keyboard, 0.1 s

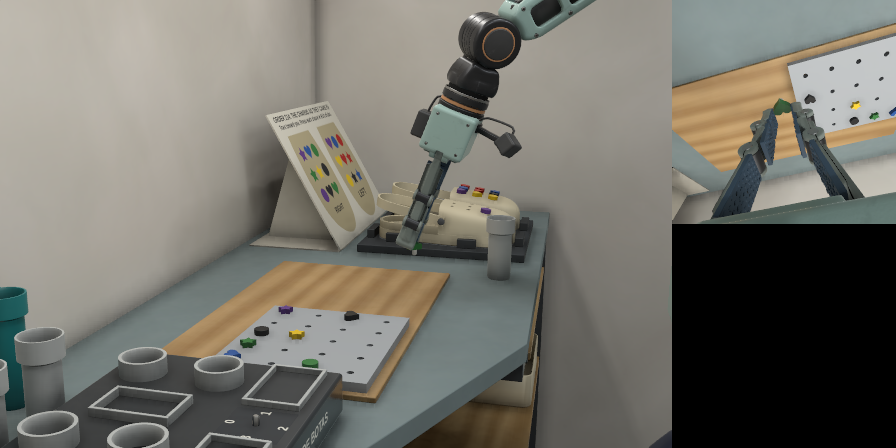R 106 258 1133, -34 94 10, -28 0 -96, 21. Base. Camera 401, 0 21 98, 100 0 0

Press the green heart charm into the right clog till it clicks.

> d9 r2 w22 x12
